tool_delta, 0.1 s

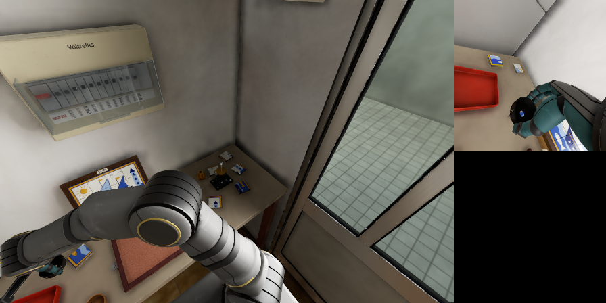R -473 558 166, 1 100 0, -90 1 43, 47, tips 13 9 105, 20 69 105, 6 69 105. Base. Camera 699, 0 67 75, 100 0 0

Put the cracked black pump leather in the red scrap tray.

R562519511499500492485t500511499i499495499m500495499 B500500500
